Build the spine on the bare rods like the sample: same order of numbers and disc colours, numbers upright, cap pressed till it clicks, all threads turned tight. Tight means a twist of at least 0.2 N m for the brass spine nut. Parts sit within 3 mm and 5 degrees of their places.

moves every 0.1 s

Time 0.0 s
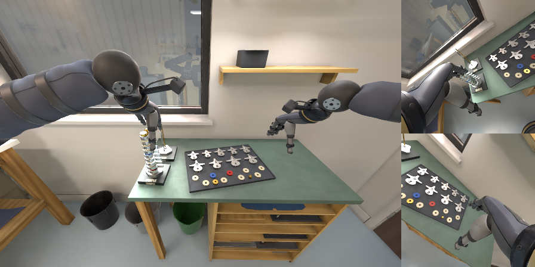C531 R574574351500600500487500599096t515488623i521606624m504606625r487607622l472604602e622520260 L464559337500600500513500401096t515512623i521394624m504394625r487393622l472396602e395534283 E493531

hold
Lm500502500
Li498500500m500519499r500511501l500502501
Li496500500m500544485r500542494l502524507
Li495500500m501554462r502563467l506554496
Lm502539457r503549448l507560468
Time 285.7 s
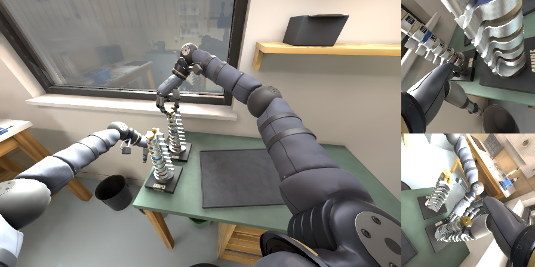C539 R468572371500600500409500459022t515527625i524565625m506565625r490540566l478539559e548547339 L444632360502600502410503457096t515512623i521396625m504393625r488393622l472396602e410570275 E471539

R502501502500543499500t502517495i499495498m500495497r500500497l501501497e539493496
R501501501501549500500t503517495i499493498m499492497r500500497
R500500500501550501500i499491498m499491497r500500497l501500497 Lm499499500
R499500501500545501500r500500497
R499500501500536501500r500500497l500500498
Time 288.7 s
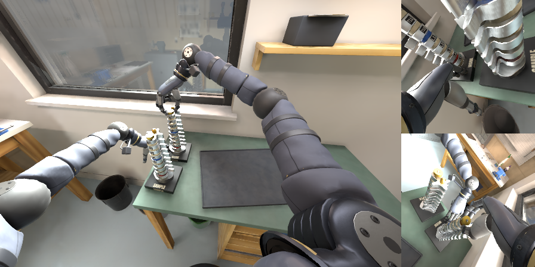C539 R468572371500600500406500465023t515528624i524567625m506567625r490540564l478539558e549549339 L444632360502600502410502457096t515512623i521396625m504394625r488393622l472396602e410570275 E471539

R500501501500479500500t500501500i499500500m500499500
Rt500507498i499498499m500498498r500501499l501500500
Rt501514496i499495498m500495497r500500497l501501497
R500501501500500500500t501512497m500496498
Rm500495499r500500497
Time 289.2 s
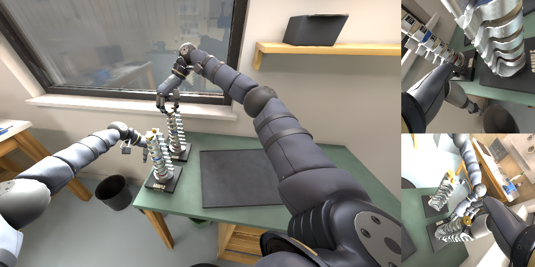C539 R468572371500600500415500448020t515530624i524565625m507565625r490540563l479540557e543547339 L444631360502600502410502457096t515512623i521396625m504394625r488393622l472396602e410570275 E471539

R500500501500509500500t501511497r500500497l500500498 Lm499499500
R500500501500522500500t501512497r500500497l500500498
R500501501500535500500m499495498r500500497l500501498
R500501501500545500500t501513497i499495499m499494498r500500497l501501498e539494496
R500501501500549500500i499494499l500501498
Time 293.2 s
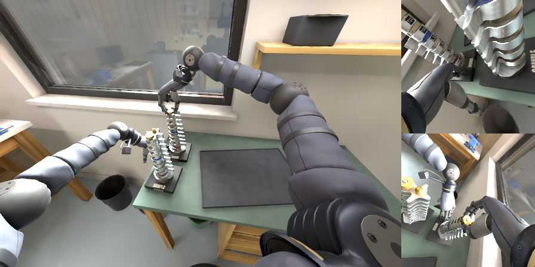C539 R468572371501600500406501533020t514531624i524566625m506566625r490540562l479540556e563543337 L444632360502600502410502457096t515512623i521396625m504394625r488393622l472396602e410570275 E471539

R499500501500532501500t503512497m500495498l500500498
R499500501500511500500t501506498i500497499m500498499l500500499
R499500502500487500500t500499500i500501500m500501500r500500501l500500501
R500500502499469500500t500498500i500502500m500502500
R500500502499458500500t500499500i500503500m500503500
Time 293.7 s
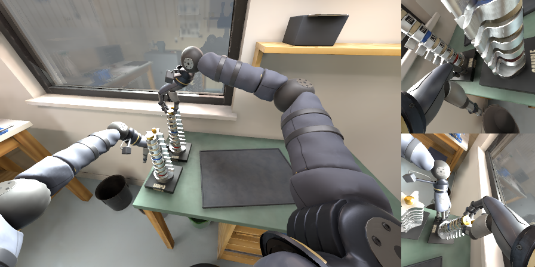C539 R468572371500600500407500537023t514529624i524567625m506567625r490540561l479540555e563542336 L444632360502600502410502457096t515512623i521396625m504394625r488393622l472396602e410570275 E471539

R500501502500453500500t500499500r500500501e476521508
R500502502500450500500m500501500
R499503501500453500500t501503501i500497501m500497501r500500504l500499504
R499501501500464500500 Lm499499501
Rt501500500i500495500m500496500 Lm499499501
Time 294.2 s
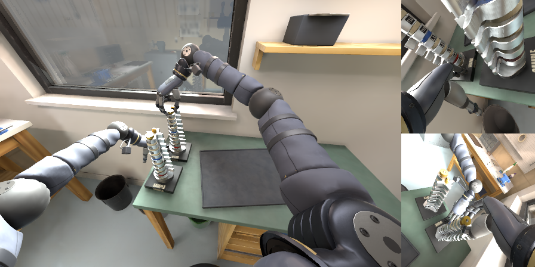C539 R468572371500600500410500456023t515529625i524566626m506567625r490540565l479539559e547548339 L444631360502600502410502457096t515512623i521396625m504394625r488393622l472396602e410570275 E471539

R500501501500508500500t500503499i500498499m500499499
R501501502500529499500t500510497i499496498m500497498r500501499l500501499e531497498
R502501502501543499500t501517495i499494498m500495498r500500497l501500497
R500500501501549500500t503517495i499492498m499493498l501501497
R500500501500549501500i498491498m499492498r500500497
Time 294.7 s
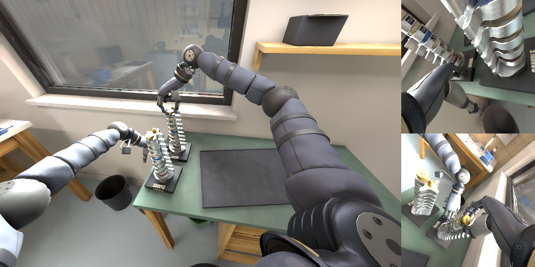C539 R468572371501600501400501508019t514531624i524565625m506566625r490540563l479539557e559547338 L444631360502600502410502457096t515512623i521396625m504394626r488393622l472396602e410570276 E471539

R499500501500545501500m500492497r500500497l501501498
R499500501500536501500r500500497l500500498e507485496
R500500501500522501500t501510497i499494498m500495498r500500499l500500499
R500500502499497500500t500503500i500499500m499499500r500500501l500500501
R500500502499475499500t500499500i500501500m499501500
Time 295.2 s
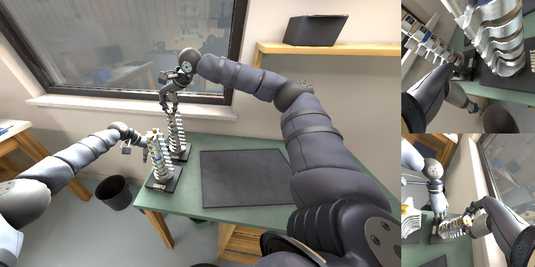C539 R468572371500600500415500553020t515530624i524565625m506565625r490540561l479540555e564542336 L444632360502600502410502457096t515512623i521396625m504393625r488393622l472396602e410570276 E471539

R500501502500461500500t500498500i500502500m500503500
R500501502500455500500t499497500i500503500m500504500r500500501
R500501502499451500500
R499501502500450500500t500503500i500499500m501496501r500500504l500499504e462504504
R499502501500459500500t500504500i500499500m501496501 Lm500499500
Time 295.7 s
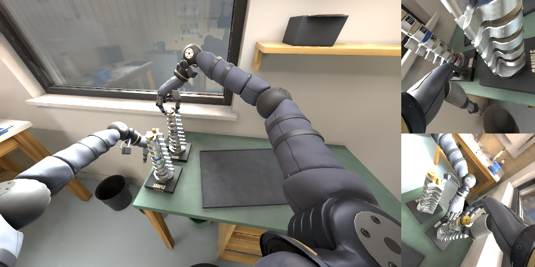C539 R468572371500600500404500473025t515527625i524568626m506568625r490540563l479539557e552548339 L444631360502600502410502457096t515512623i521396625m504394626r488393622l472396602e410570275 E471539

R500501501500474500500m500495500
R500501501500499500500t500505499i500498500m500499499 Lm499500500
R501501502500522500500t501511497i499494499m500496498r500501498l500500498
R501501501500539500500t501518494i499492498m500494497r500500497l501500497e537497498
R500501501500548500500m500493497r500500497
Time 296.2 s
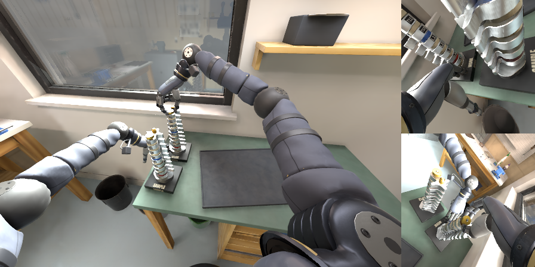C539 R468572371501600500402501483020t515531624i524566626m506565625r490540564l479539558e554547339 L444632360502600502410502457096t515512623i521396625m504394625r488393622l472396602e410570275 E471539

R500501500500549500500t502516495i499491497m499492497r500500497l501501497
R499501500500548500500t502512497i499493498m499493498r500500497
R499501501500540501500t502514496i499493498r500500497l500500498e511484495
R500500501500529501500t502510498i499495499m500495499l500500498 Lm500500501
R500500502500507500500t501505499i500498500m500498500r500501500l500500499
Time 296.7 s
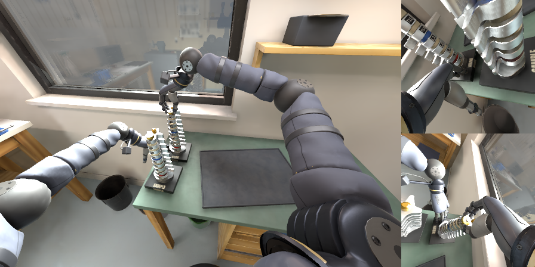C539 R468572371500600501415500553019t514531624i524565625m506565625r491540560l479540554e564541336 L444632360502600501410502457096t515512623i521396625m504393625r488393622l472396602e410570276 E471539

R500501502500483500500t500500499i500501500m500501500r500500502l500500501
R500501502499466500500t500499500i500502500m500502500 Lm500500502
R500501502499457499500t499497500i500503500m500504500
R499501501499452499500t499497500i500502500m500504500
R499501502500449500500t500501500i500499500m501500500r500500502l500500502e465507505
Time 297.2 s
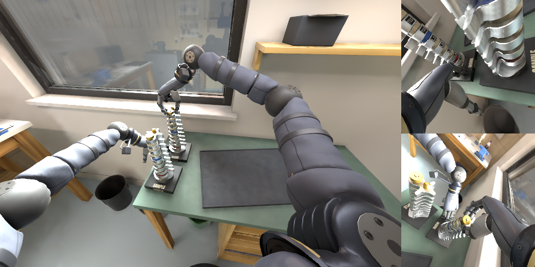C539 R468572371501600500400501499026t515527624i524569626m506569625r491540562l479540555e558547338 L444632360502600502410502457096t515512623i521396625m504394626r488393622l472396602e410570275 E471539

R499501502500455501500t500504500i500494500m501495500r499500504l500499505
R500501502500466501500m500495500
R500501501500480500500t501500500m500495500l500500502 Lm499500500
R500501501500492499500t501507498i499497499m500498499
Rt501514496i498495498m500497498r500500497l501501498
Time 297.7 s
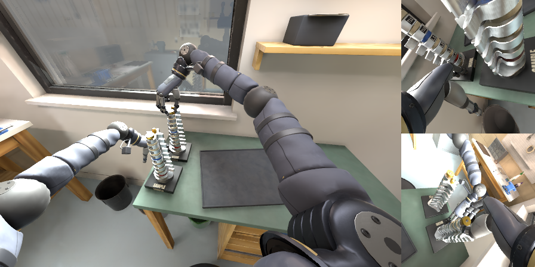C539 R468572371500600500414500449021t515528625i524564626m506565626r490540566l478539559e544547339 L444631360502600502410503457096t515512623i521396625m504393625r488393622l472396602e410570275 E471539

R501501502500500500500t501516495i499494498m500496498l501501497
Rt500515496m500495498r500500497
Rt501515495i499492497m500494497r500500497l501500498
Rm500493497l500500498
Ri498492498r500500497l500500498
R500501502t500515495l500500498
Rr500501497l500501498
